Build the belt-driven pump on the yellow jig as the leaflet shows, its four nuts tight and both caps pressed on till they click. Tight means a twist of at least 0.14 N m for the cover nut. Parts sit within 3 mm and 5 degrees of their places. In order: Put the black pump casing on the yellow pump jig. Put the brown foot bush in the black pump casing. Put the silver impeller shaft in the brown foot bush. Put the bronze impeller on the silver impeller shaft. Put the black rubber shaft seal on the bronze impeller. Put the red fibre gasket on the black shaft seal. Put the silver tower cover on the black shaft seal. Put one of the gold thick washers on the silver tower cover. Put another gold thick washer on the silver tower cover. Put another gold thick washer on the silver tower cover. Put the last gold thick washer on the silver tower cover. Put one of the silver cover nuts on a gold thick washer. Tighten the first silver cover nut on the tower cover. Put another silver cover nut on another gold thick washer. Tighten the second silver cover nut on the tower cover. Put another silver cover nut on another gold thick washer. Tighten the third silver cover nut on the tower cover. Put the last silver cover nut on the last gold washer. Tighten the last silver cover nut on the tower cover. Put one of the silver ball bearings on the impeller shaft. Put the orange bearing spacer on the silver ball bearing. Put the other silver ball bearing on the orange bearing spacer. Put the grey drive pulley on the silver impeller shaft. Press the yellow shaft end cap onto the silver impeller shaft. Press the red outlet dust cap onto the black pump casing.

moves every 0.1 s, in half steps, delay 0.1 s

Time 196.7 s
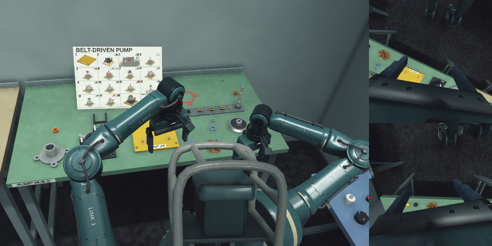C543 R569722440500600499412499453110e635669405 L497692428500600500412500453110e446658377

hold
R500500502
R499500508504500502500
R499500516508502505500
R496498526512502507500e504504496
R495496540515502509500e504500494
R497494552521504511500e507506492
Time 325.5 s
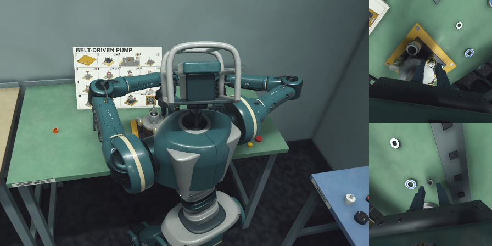C543 R551762546500600500491500600030e620694520 L495748523500600500577500437027e435683478

L500500500500392500500
L500500500500390500500
L500500498500390500500
L500500500500390500500
L502500500500392500500
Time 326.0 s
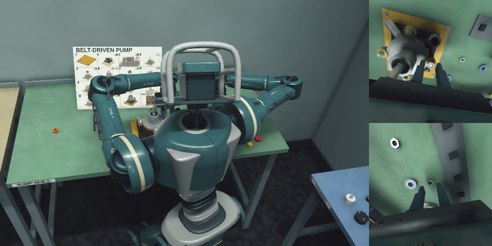C543 R551762546500600500491500600030e620694520 L495748523500600500598500522027e436678477

L500500500500392500500
L500498500500390500500
L500500500500390500500
L500500500500394500500
L500500500500426500500
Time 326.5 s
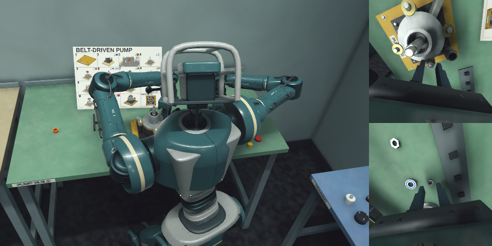C543 R551762546500600500491500600030e620694520 L495748523500600500524500597027e438674477

L500500500500470500500
hold
L500500500500500500481
hold
hold
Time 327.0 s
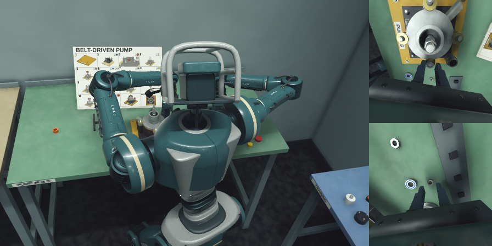C543 R551762546500600500491500600030e620694520 L495748523500600500501500600019e439673477

hold
L500500502500504500500
L500500500500536500500
L500500502500578500500
L500500502500604500500
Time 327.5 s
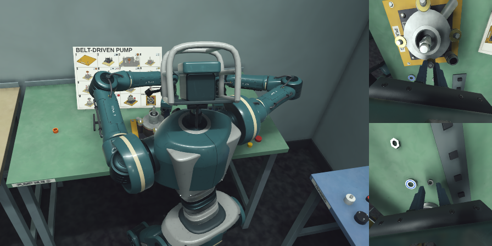C543 R551762546500600500491500600030e620694520 L495748523500600500520500598016e438673477

L500500502500610500500
L500500502500608500500
L500500502500608498500
L500500502500610500500
L500500502500610500500
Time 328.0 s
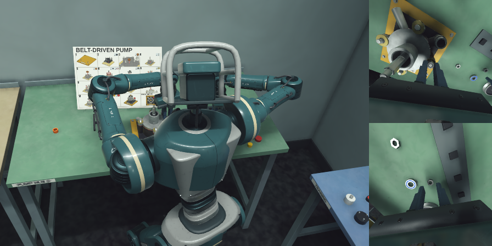C543 R551762546500600500491500600030e620694520 L495748523500600500593500536016e436678477

L500500502502610500500
L500500502502610498500
L500500502500608500500
L500500502500608500500
L500500502500610500500e498504500
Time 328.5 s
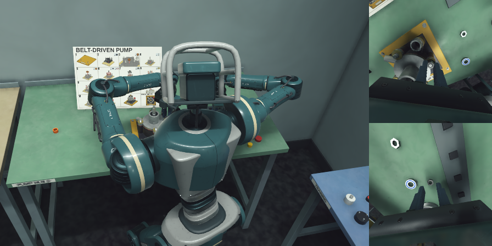C543 R551762546500600500491500600030e620694520 L495748523500600500580500440016e435682478

L500500502500610500500
L500500502500610500500
L500500502500608500500
L500500502500608500500
L500500502500610500500
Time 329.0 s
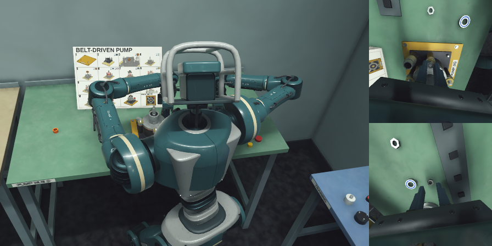C543 R551762546500600500491500600030e620694520 L495748523500600500503500400016e435684478

L500500502500610500500
L500500502500608500500
L500500502500608500500
L500500502500608500500
L500500502500610500500
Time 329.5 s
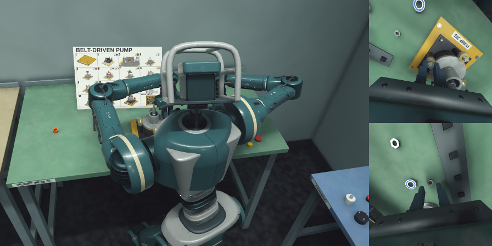C543 R551762546500600500491500600030e620694520 L495748523500600500417500444016e435687478

L500500502500610500500
L500500502500610500500
L500500502500606500500
L500500502500572500500
L500500502500530500500
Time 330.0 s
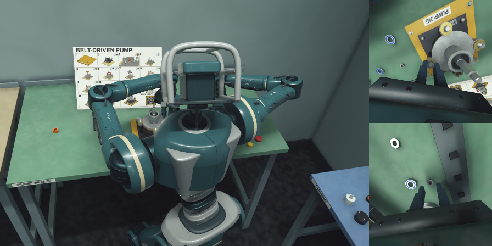C543 R551762546500600500491500600030e620694520 L495749523500600500411500546016e434689478

hold
hold
L500500502500500500511
hold
hold
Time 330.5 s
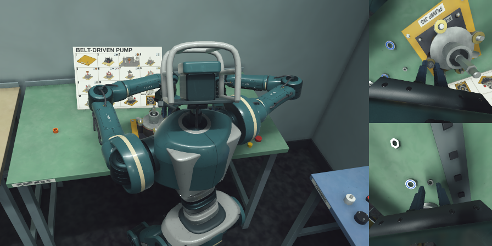C543 R551762546500600500491500600030e620694520 L495749523500600500415500552022e434689478

hold
L500500498500482500500
L500500498500442500500
L500500500500406500500
L500500500500392500500
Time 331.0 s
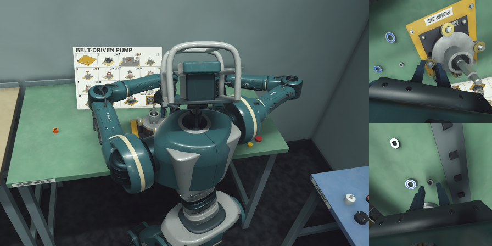C543 R551762546500600500491500600030e620694520 L495748523500600500406500535027e434689478

L500500500500392500500e498490498
L500500500500392500500
L500500500500390500500
L500500500500390500500
L500500500500390500500
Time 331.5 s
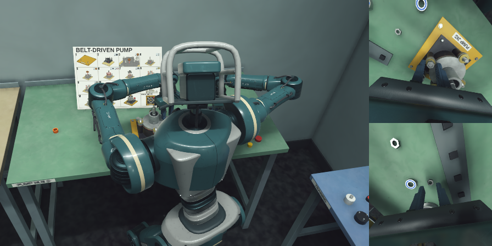C543 R551762546500600500491500600030e620694520 L495749523500600500426500433027e435687478

L500500500500392500500
L500500500500390500500
L500500500502390500500
L500500500502392500500e500486498
L500500500500392500500
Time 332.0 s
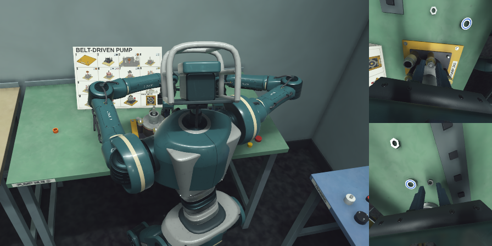C543 R551762546500600500491500600030e620694520 L495749523500600500517500402027e435685478

L500500500500390500500
L502500500500390498500
L500500500500390498500
L498500500500392500500
L500500500500392500500
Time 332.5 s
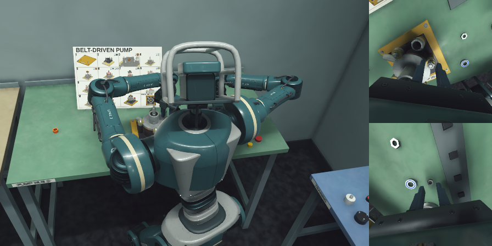C543 R551762546500600500491500600030e620694520 L495749523501600500593499463027e435682478

L502500500500392500500e506482499
L500498500500390500500
L500500500500390500500
L500500500500390500500
L500500498498392500500
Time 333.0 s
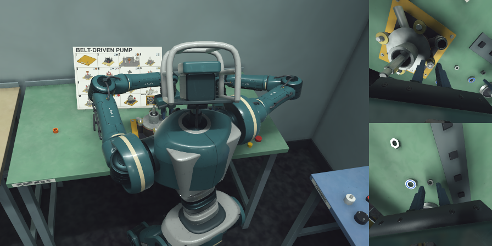C543 R551762546500600500491500600030e620694520 L495749523500600501581499558027e436678477

L500498500500392500500
L500500500500392500500
L500500500500406500500
L500500500500448500500
hold
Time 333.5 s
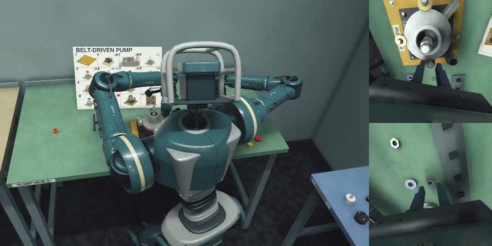C543 R551762546500600500491500600030e620694520 L495748523500600500504500600027e438674477

hold
L500500500500500500481
hold
hold
hold
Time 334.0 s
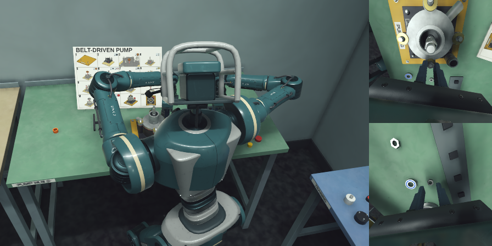C543 R551762546500600500491500600030e620694520 L495749523500600500501500600017e438674477

L500500502500518500500
L500500502500558500500
L500500502500594500500
L500500502500608500500
L500500502500608500500
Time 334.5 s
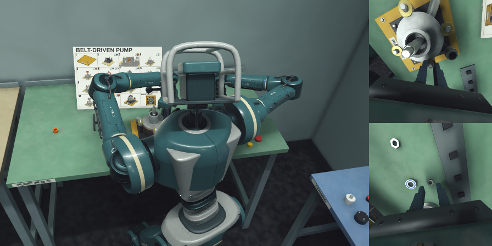C543 R551762546500600500491500600030e620694520 L495749523500600500548500588016e438676477

L500500502500608500500
L500500502500610498500
L500500502500610498500
L500500502500608500500
L500500502502608500500
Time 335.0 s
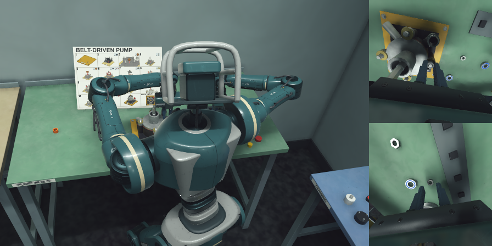C543 R551762546500600500491500600030e620694520 L495749523501600500599500516016e436680478

L500500502502608500500
L500500502500610500500
L500500502500610500500e498504500
L500500502500610500500
L500500502500608500500
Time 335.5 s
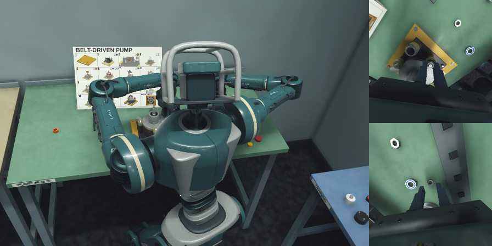C543 R551761546500600500491500600030e620694520 L495749523500600500567500425016e435683478

L500500502500608500500
L500500502500610498500
L500500502500610498500
L500500502500610500500
L500500502502610500500
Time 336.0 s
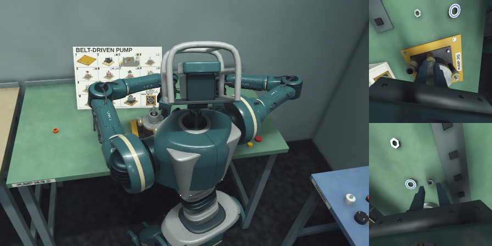C543 R551762546500600500491500600030e620694520 L495749523501600500473500404016e435686478

L500500502502608500500
L500500502500608500500
L500500502500610500500
L500500502502610500500
L500500502502610500500
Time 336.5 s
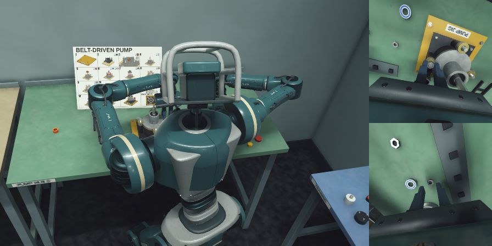C543 R551762546500600500491500600030e620694520 L495749523501600500404501471016e434688478

L500500502500610500500
L500500502500592500500
L500500502502552500500
hold
hold
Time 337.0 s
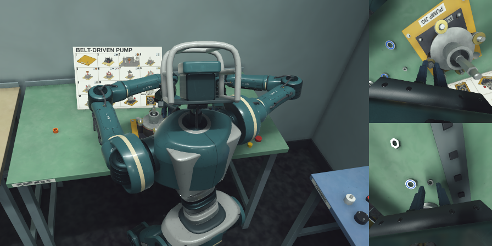C543 R551762546500600500491500600030e620694520 L495749523501600500415501552016e434689478

L500500502500498500511
hold
hold
hold
L500500498500498500500
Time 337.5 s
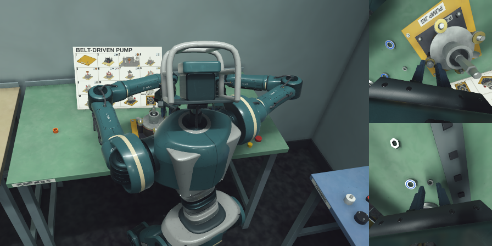C543 R551762546500600500491500600030e620694520 L495749523501600500414501551027e434689478

L500500498500464500500
L500500500500422500500
L500500500500398500500
L500500500500392500500
L500500500500390500500e504484501
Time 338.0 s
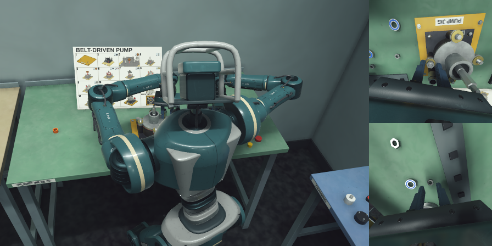C543 R551762546500600500491500600030e620694520 L495749523501600500400501507027e434689478

L500500500500390500500
L500500500500390500500
L500500500500392500500
L500500500500392500500
L500500500500390498500
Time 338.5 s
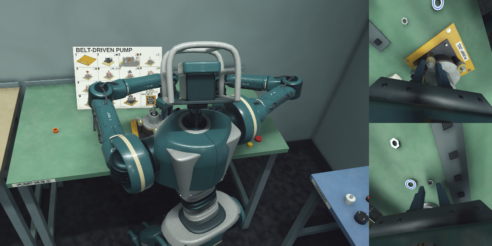C543 R551762546500600500491500600030e620694520 L495749523500600500449500414027e435686478

L500500500500390498500
L500500500500392500500
L500500500500392500500
L500500500500390500500
L500500500500390500500
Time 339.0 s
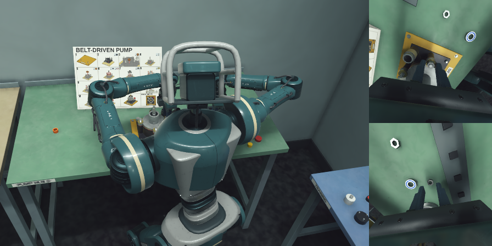C543 R551762546500600500491500600030e620694520 L495749523501600500546500411027e435684478

L502500500500390500500
L500500500500392500500
L500500500500392500500
L500500500500392500500
L500500500500390500500
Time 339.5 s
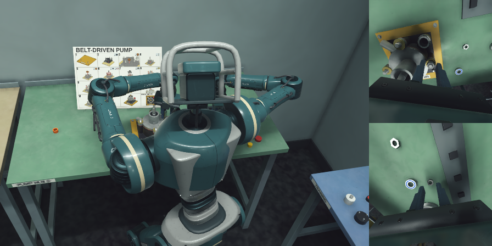C543 R551762546500600500491500600030e620694520 L495749523500600500600500491027e436681478

L500500500500390500500
L500500500500390500500
L500498500500390500500e507478497
L500498500500392500500
L500500500500392500500
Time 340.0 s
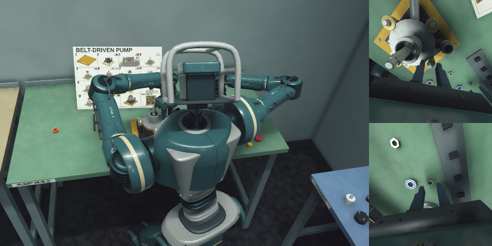C543 R551762546500600500491500600030e620694520 L495749523500600500560500580027e437677477

L500500500500394500500
L500500500500426500500
L500500500500468498500
hold
L500500500500500500481
